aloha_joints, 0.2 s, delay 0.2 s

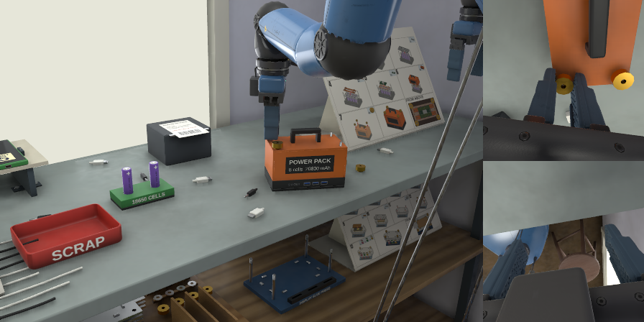R joints 40 2 113 0 -115 -40, 351 -443 189, 0 0 -100, 0 -100 0, 94. L joints -21 12 85 0 -97 67, 479 60 104, 0 0 -100, -71 70 0, 21. Torso joints 830. Base. Camera -272 706 417, 75 -56 -36, -60 -80 0
[-0.374, 0.201, 1.489, -0.002, -1.690, 1.164, 0.22, 0.698, 0.034, 1.967, 0.000, -2.000, -0.699, 1.00, 0.830, 0.000, 0.000, 0.000]

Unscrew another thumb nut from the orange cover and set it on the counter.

[-0.373, 0.202, 1.487, -0.001, -1.690, 2.117, 0.13, 0.698, 0.034, 1.967, -0.001, -2.000, -0.699, 1.00, 0.830, 0.000, 0.000, 0.000]
